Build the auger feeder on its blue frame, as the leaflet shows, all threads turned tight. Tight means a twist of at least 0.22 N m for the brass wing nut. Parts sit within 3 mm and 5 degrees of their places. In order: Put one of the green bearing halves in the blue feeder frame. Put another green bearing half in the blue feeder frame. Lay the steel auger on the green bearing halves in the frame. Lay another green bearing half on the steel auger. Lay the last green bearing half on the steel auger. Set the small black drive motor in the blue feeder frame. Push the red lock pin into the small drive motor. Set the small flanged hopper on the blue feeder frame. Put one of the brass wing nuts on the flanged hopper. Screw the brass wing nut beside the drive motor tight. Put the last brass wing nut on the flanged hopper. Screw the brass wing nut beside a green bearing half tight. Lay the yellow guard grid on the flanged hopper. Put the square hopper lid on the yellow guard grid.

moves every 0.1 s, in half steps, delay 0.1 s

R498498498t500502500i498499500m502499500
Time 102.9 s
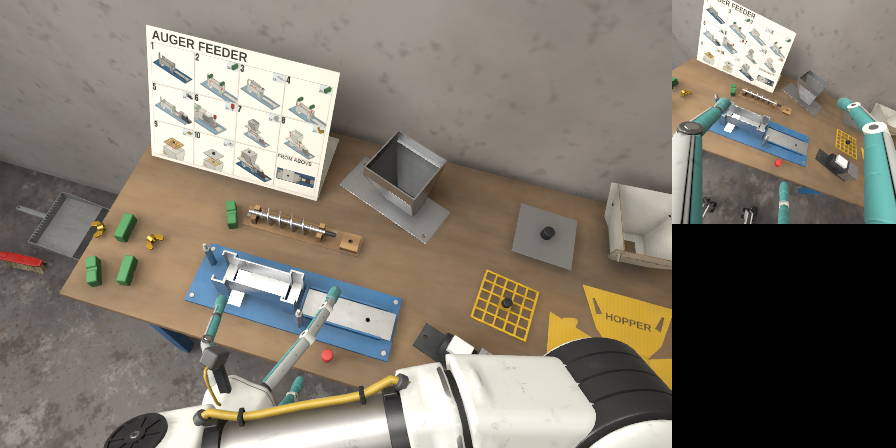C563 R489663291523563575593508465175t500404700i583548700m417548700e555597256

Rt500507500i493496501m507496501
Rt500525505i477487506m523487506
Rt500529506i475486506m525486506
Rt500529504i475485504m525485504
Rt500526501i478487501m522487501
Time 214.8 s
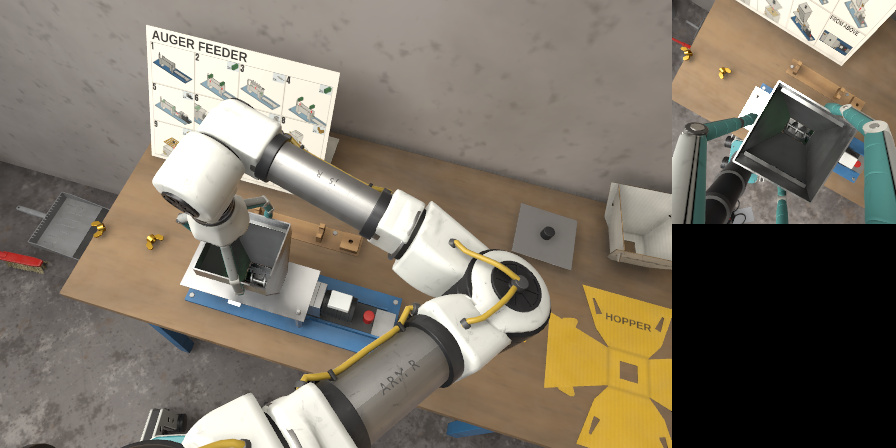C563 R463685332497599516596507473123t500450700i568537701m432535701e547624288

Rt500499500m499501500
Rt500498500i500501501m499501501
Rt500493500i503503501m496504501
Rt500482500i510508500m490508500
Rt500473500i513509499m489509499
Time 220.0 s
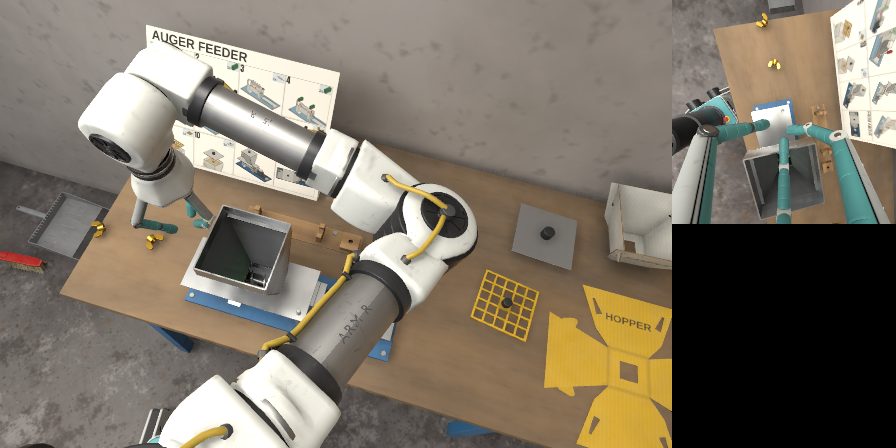C563 R444679341499599511580495560023t500469699i510505699m491506700e530622308

R416594538496386489500
R416596536497386491500
R414598537497386491500
R414596537497386493500
R414596537495386493500
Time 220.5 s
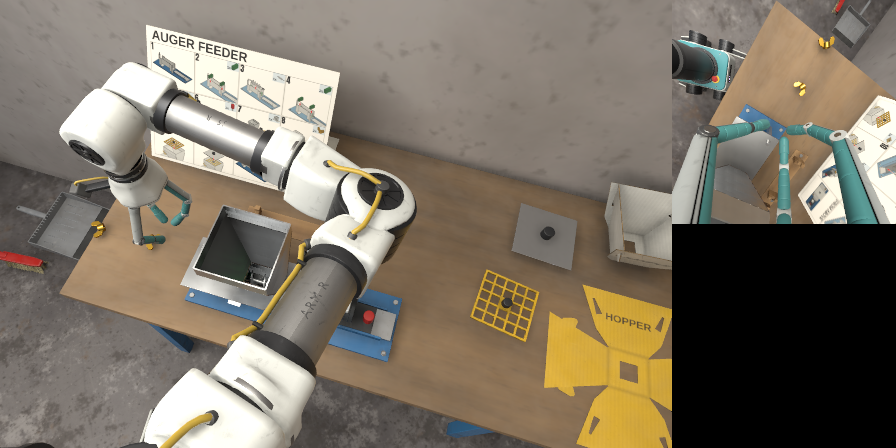C563 R428697349499600506515494599023t500469699i510505699m491506700e514628317

R416594538495386495500
R420592537494390497500
R425586533496398497500
R438570528498416500500
R452554520498434500500
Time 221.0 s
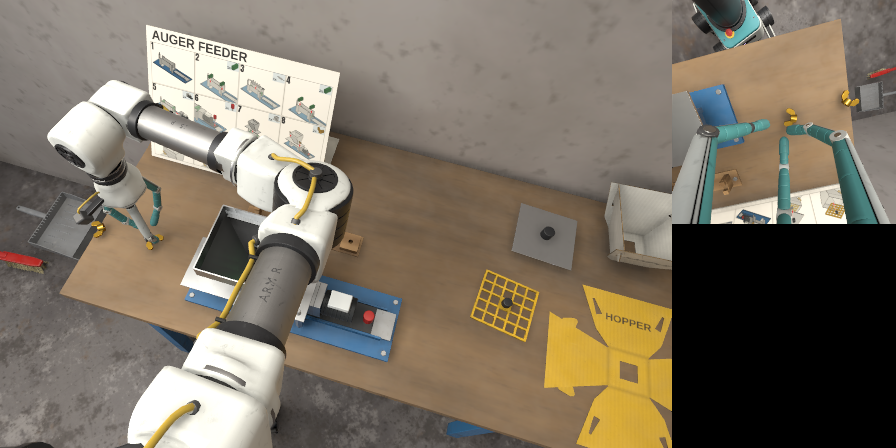C563 R412716356500600501445499583023t500469699i510505699m491506700e497633323

R469532513500458500500
R485516503500478500500
hold
hold
hold
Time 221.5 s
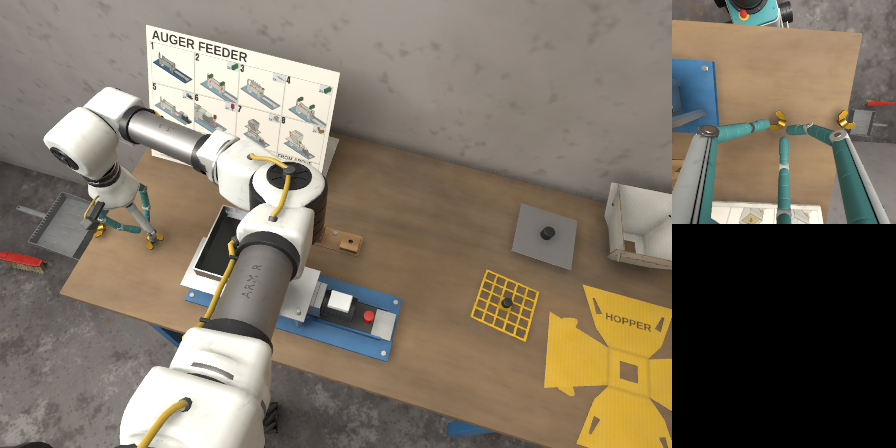C563 R407722358499600500427500568023t500469699i510505699m491506700e489635324

hold
R503510494500496500500
R506524491500492500500
R508538491
R505544493500494500500
R503538494
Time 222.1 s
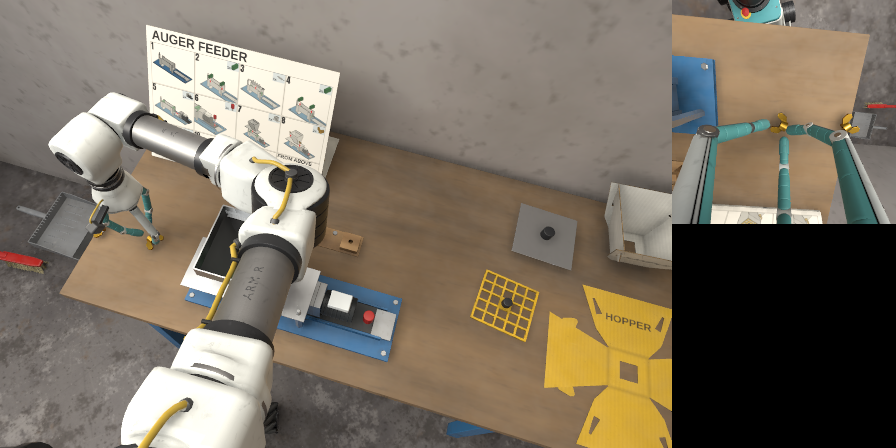C563 R408725357499600500425499566023t500469699i510505699m491506700e490637323

R499528496
R496516499
R493506503
R491502504
R489500506
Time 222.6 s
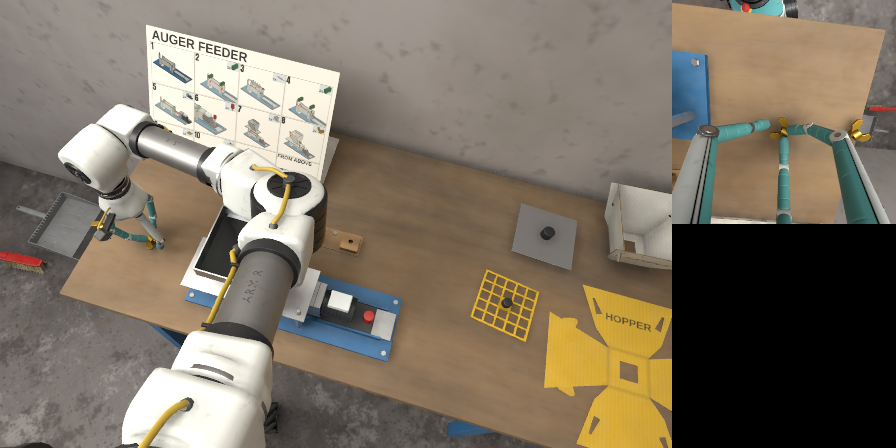C563 R409730357499600500424499565023t500469699i510505699m490505700e489639323

R489500506i500501500m501501499
R489502506m502502499
R489502506i499501501
R489504506
R489504506i497499500m501499500
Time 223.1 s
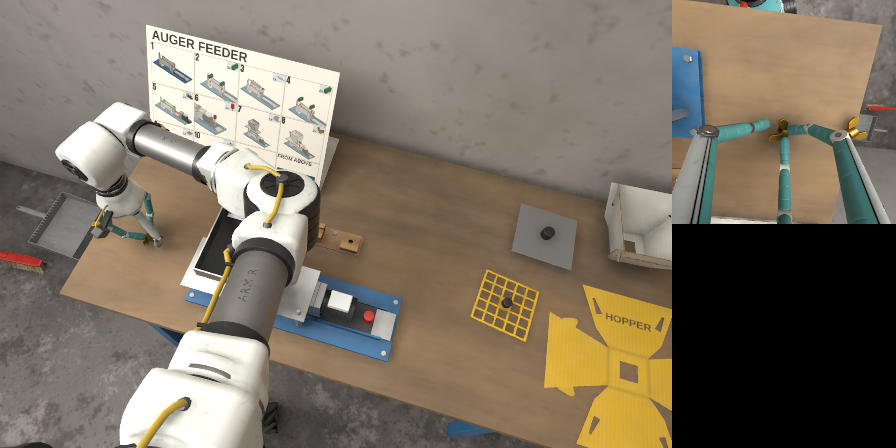C563 R407731359499600500424499565024t500469699i510506700m491507699e487639323

R489506506i497498499m500498501
R491510506i498498498
R489512506i500499499m499499500
Ri502500500
hold
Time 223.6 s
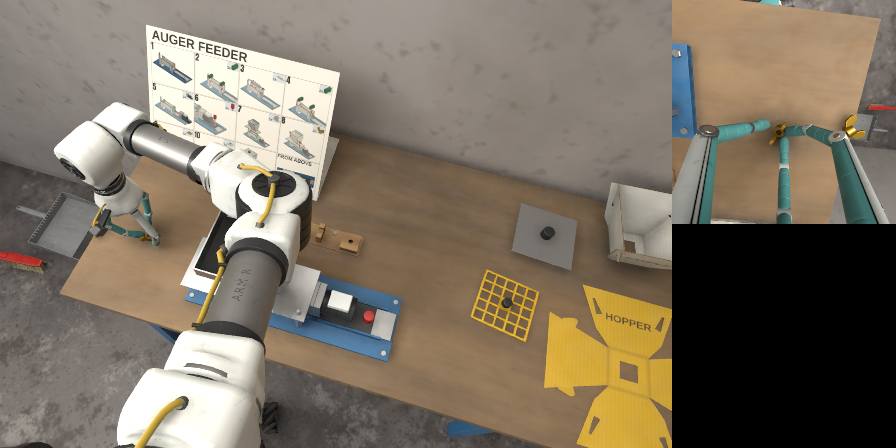C563 R405733360499600500424500565021t500469699i508505699m491505700e484640323

hold
hold
R503498496500514500500t500503500i509505500m492505500
R507498493500524500500t500508500
R512500490500524498500t500501500i504503500m496503500
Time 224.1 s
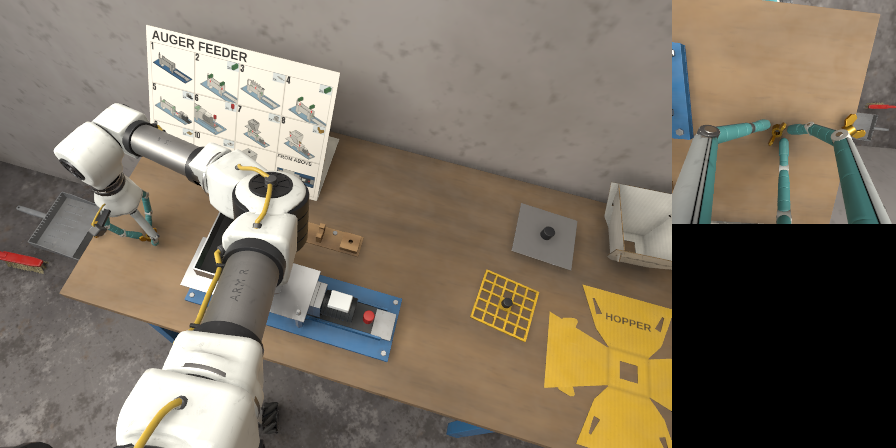C563 R405733361499600500426500567028t500471699i514508699m486508699e483640323

R512500488t500502499i495497498m505497498
R508498491500508500500t500504500i501501500m499501500
Rt500504501
R501498496t500503500
Ri498499500m502499500
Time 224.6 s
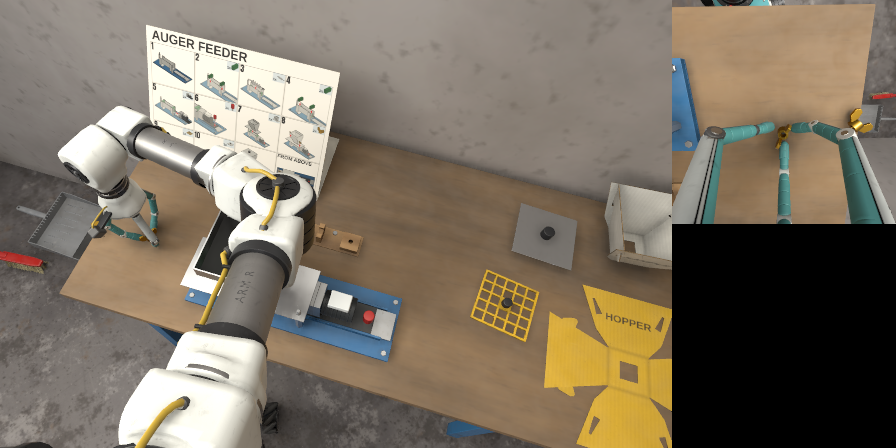C563 R406733360499600500432500574029t500477700i517510699m483510699e486641323

Rt500505498i492495498m508495498
Rt500501500i499499500m501499500
Ri500500501m500500501
Rt500502501i498499501m502499501
hold
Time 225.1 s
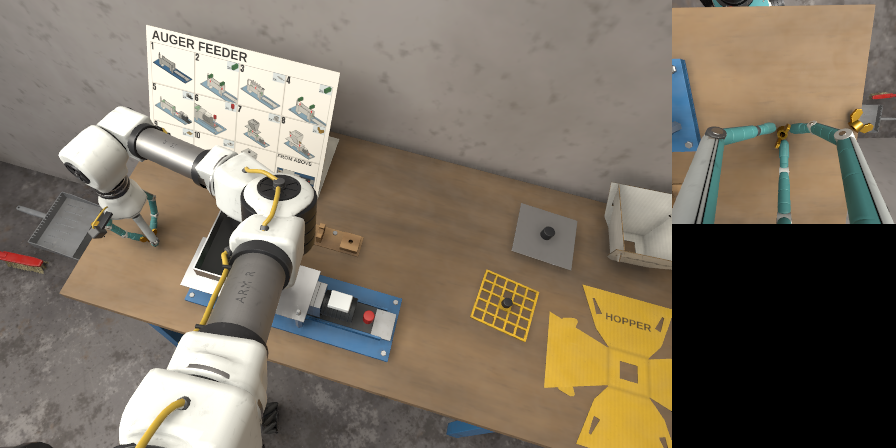C563 R407734359499600500432500574023t500479699i514508699m486508699e486641322

Rt500504500i496498500m504497500
Rt500504500i496498500m504497500
Rt500501499i498499499m502499499
Rt500505498i493496497m508496497
Rt500508497i490494495m511494495
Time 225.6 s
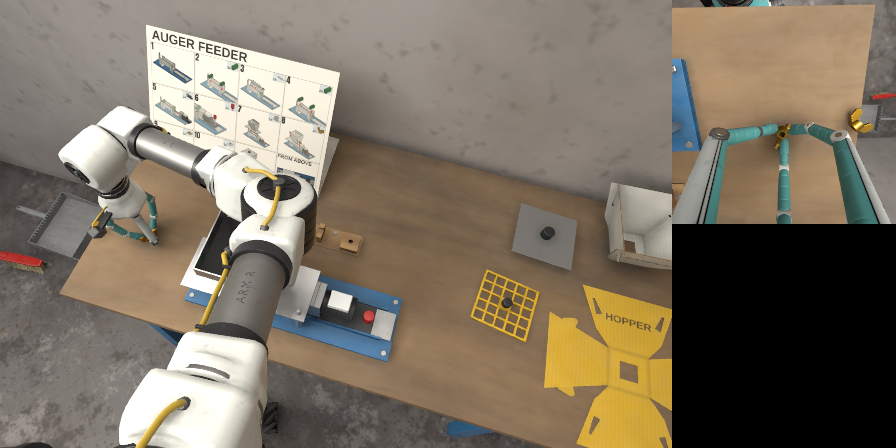C563 R407734359499600500432500574016t500482699i511506700m489506700e486641323

Rm510494496
hold
Ri492495497
hold
hold
R500474498500502498500
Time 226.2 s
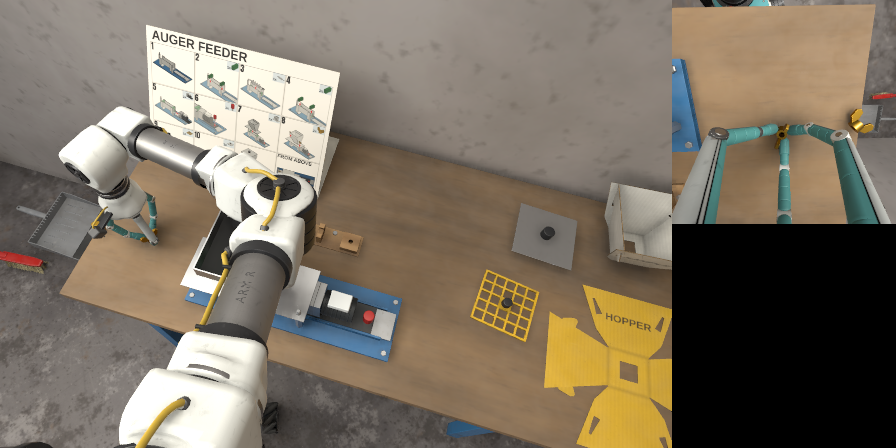C563 R407734359499600500432500574014t500483699i510505699m490506699e486641322

R505448495500508498500
R525418484500534500500
R548400472500562500500e570472494
R568390459500588500500m508493496
R578384453500602500500
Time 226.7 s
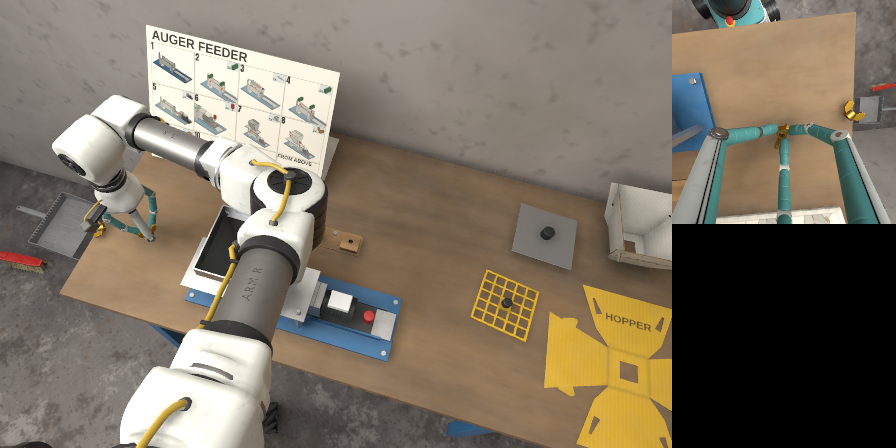C563 R410724358500600500443500582014t500483699i510505699m490506699e491637323

R582384450500608498500
R582384450498612498500
R584384448498612498500
R584384450498614498500
R584384448500612500500
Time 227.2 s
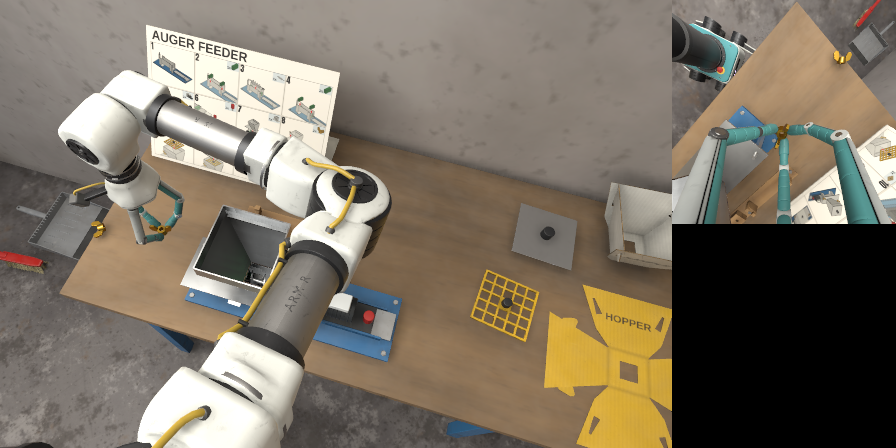C563 R426702349500600501511499599014t500483699i510505699m490506699e510630319

R584384448500614500500
R583388448498612500500
R583394448498614498500e576440461
R582414450498612498500e579444453
R584438448498614498500e577454445
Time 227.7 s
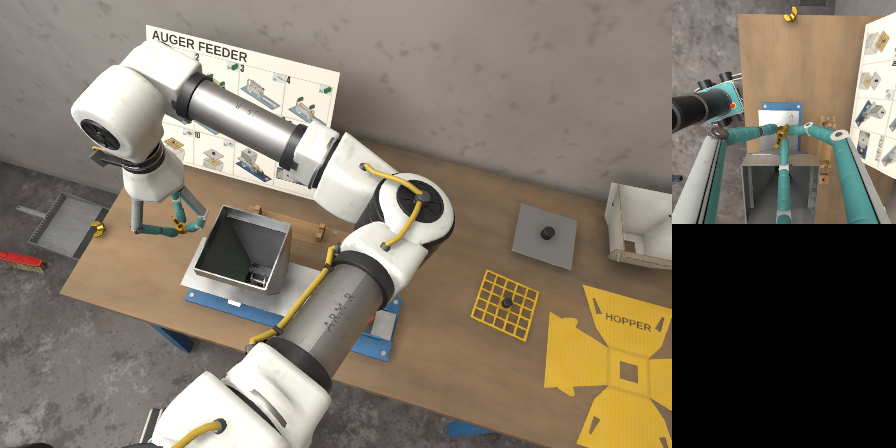C563 R443680339500600501577500564014t500483699i510505699m490506699e525622311

R583466448498614500500
R584482448498614500500
R584494448500612498500
R583496448500612498500
R583498448500612498500
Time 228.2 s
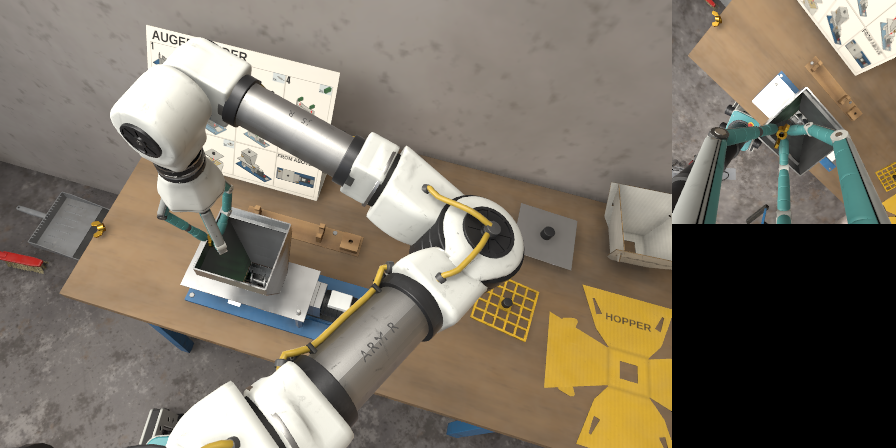C563 R460672329500600500600500493014t500483699i510505699m490506699e541616299

R582498450500612500500
R582498450498612500500
R582500450498612498500
R583514448498612498500
R578536451500608498500
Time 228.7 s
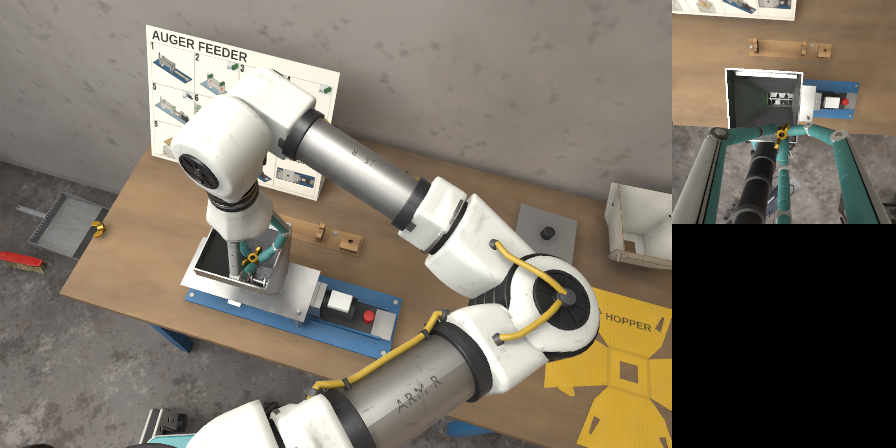C563 R476672320500600499567499426014t500483699i510505699m490506699e554613281

R564576459500590498500
R550616468500570498500
R535640476500550498500
R526644482500536498500
R517622487502524500500i493494497m508493496
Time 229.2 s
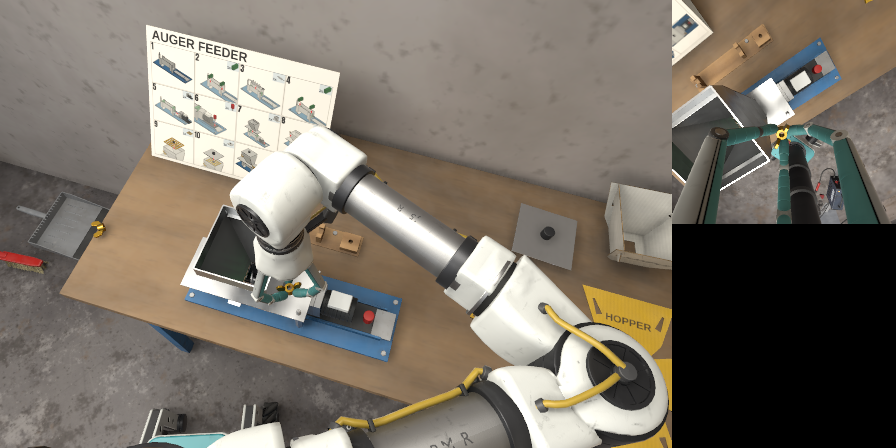C563 R489688312501600499515498401014t500483699i510505699m490506699e561611264

R510592490502514500500
R503556492
hold
hold
hold
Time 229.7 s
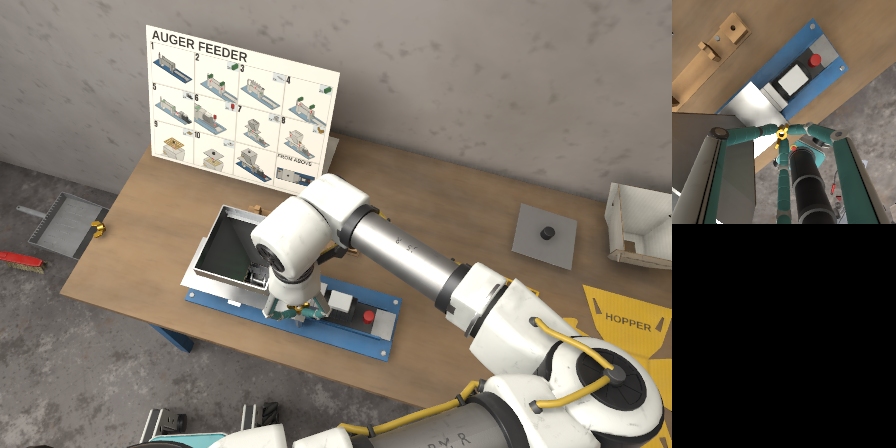C563 R492706311501600499504499400014t500483699i510505699m490506699e561614262

hold
R496504497
R497510495502500500500
R497514495
R499514496
R498508498
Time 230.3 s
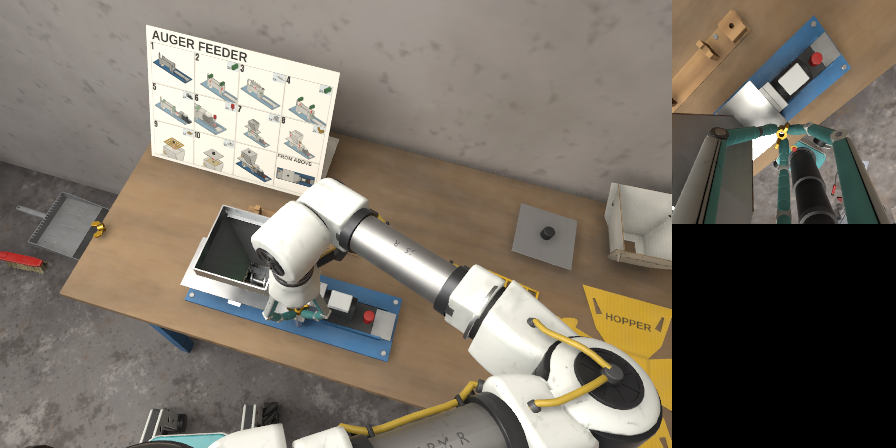C563 R492708311501600500504500400014t500483699i510505699m490506699e561615261

hold
hold
Ri492496497m507492497
hold
hold
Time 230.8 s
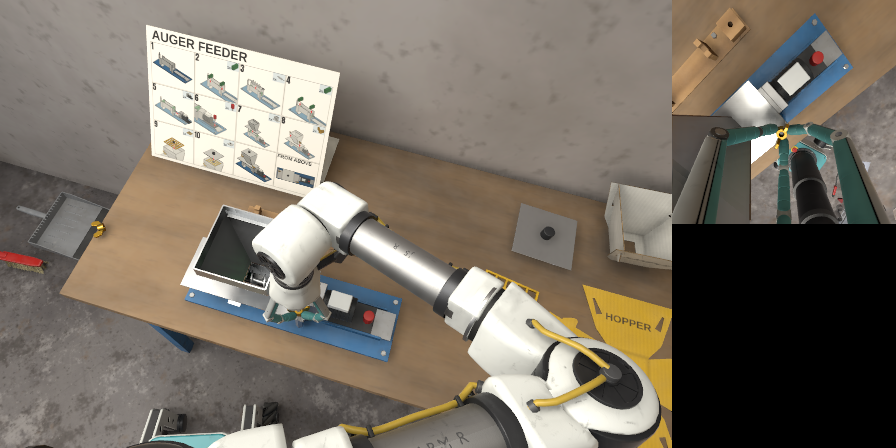C563 R492709311501600500504500400014t500483699i510505699m490505699e561615261

R498502498
R498506498
R498508498i493494498m509494497
R496506497t500505499i497495499m507497498
hold
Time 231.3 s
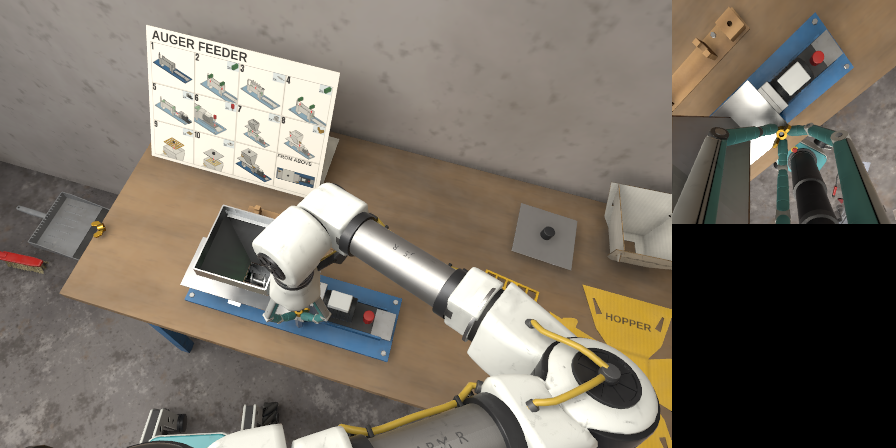C563 R492710311501600500504500400014t500483699i509506699m489504699e561615261

hold
Rt500506498m507495497
Ri496495498
Rt500507498
hold
Rt500505498i496496498m505497498
Rt500502500i499499500m502499500
Rt500499500i501500500m499500500
Rt500499500i501501500m499501500
R498498500t500498500i502501500m498501500
Rt500498500i502501500m498501500
Rt500494500i506504500m494504500
Ri509505500m492505500
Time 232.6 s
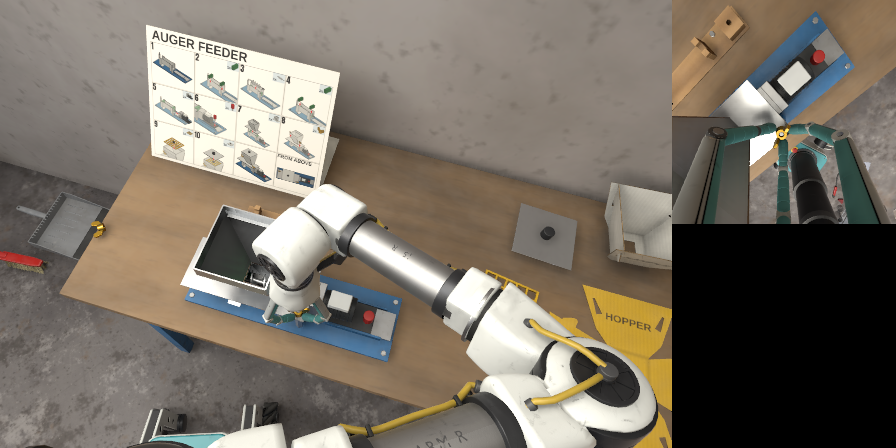C563 R492711311501600500504500400020t500479699i512507699m487506699e561616262

Rt500497500m493505500
Rt500501500
Ri501501500
hold
R498494498
R498476498
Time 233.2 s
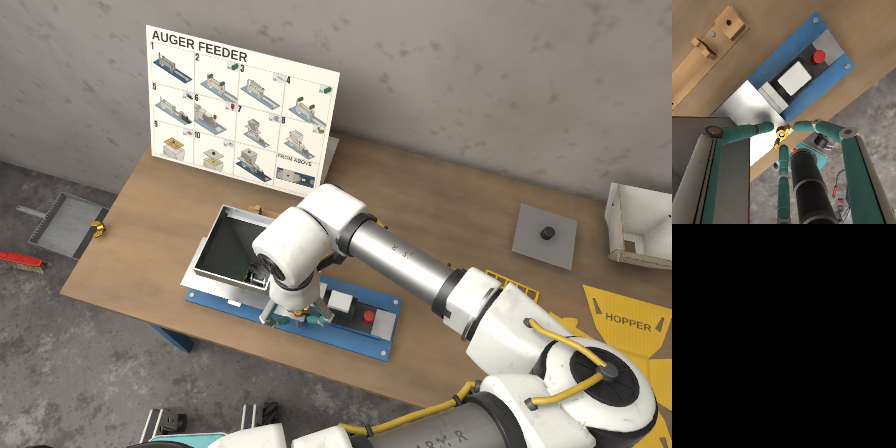C563 R492711311501600500504500400036t500476699i521512699m479512699e561616262

R498458498
R501450496502490500500
R507454493502476502500
R514470490503452505500
R520484489507434507500
